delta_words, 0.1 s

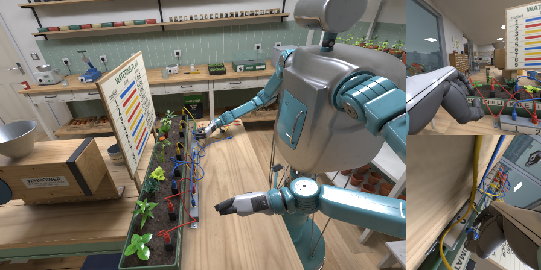R -92 599 951, -96 21 18, -18 0 -98, 5, tips 18 32 107, 18 62 108, 7 43 73. L 26 481 364, -64 65 41, 74 41 53, 12, tips 17 -28 106, 17 -66 108, 6 -44 74. Base. Camera 652, -4 54 84, 100 7 0

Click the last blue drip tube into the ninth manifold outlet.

R left 1 up 4 open 4t500497500i500502500m500501501 L right 0 open 1t500501500i500500500m500500499 B500500500
